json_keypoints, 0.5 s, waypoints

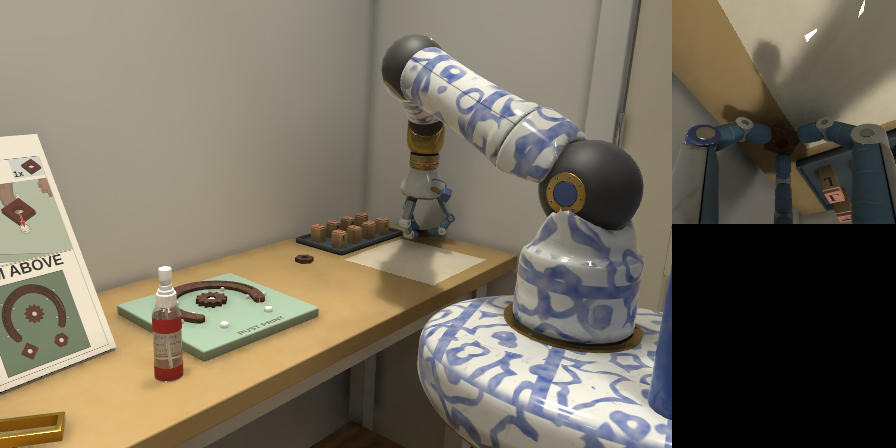R 430 -457 12, 2 -7 -100, 94 35 -1, 31, tips 0 -23 132, 22 12 131, -20 11 132. Base. Camera -24 780 383, 45 -85 -26, -88 -48 3
{"arm": {"points": [428.5, -448.7, 132.2, 406.3, -466.3, 12.8, 454.4, -448.5, 12.2], "thumb": [0.0, -23.4, 131.7], "index": [22.0, 11.9, 131.3], "middle": [-19.9, 10.5, 131.9]}, "base": [0.0, 0.0, 0.000]}

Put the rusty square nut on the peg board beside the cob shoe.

{"arm": {"points": [401.1, -236.4, 146.5, 433.3, -277.5, 36.9, 465.0, -262.2, 46.5], "thumb": [0.0, -20.3, 130.0], "index": [16.1, 9.2, 128.6], "middle": [-13.4, 7.6, 128.7]}, "base": [-0.1, 0.1, 0.000]}
